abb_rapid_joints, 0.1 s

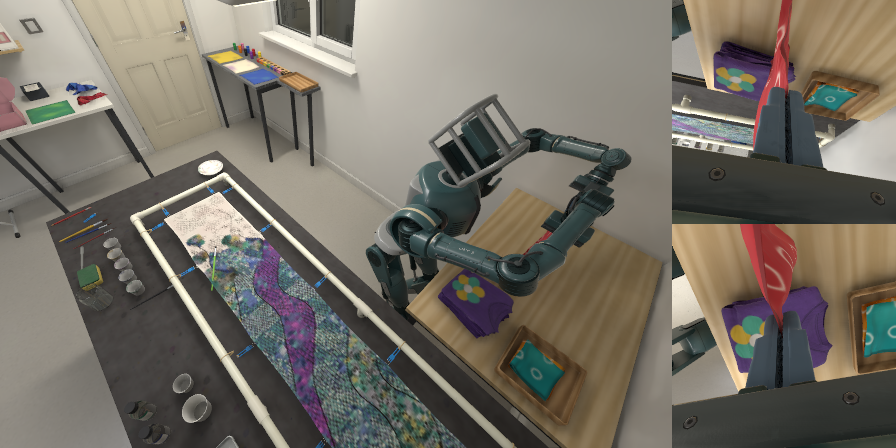R joints 111 6 -76 85 -70 102 -4, 383 60 1127, 1 8 -100, 100 -2 0, 2. L joints 137 74 -114 101 134 -92 121, 387 303 1119, 0 -53 -85, 100 -1 0, 2. Torso joints 353. Base. Camera 248 -818 1830, -44 47 -76, 70 71 3
T_ROB_R: MoveAbsJ [110.6,5.5,-76.2,85.1,-70.0,102.0,-4.0], vmax, fine, tool0;
T_ROB_R: g_MoveTo 1.8;
T_ROB_L: MoveAbsJ [136.9,74.3,-114.4,100.9,134.4,-92.5,121.5], vmax, fine, tool0;
T_ROB_L: g_MoveTo 1.8;
Set_torso [353.0];
Set_base [0.0,0.0,0.0];

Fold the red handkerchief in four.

T_ROB_R: g_MoveTo 0.0;
T_ROB_L: g_MoveTo 2.6;
